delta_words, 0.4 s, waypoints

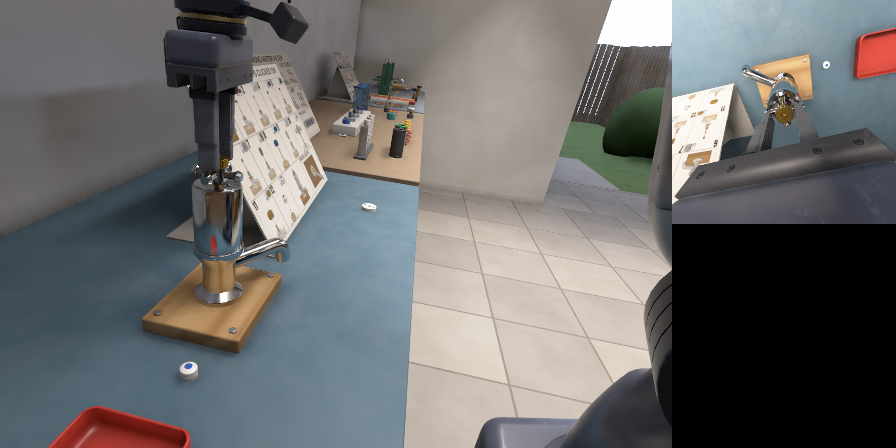R -119 129 437, 0 100 0, -11 0 -99, 32. Camera 1194, 4 42 91, 99 -11 0

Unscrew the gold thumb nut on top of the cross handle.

R left 1 near 1 cw 5 close 32
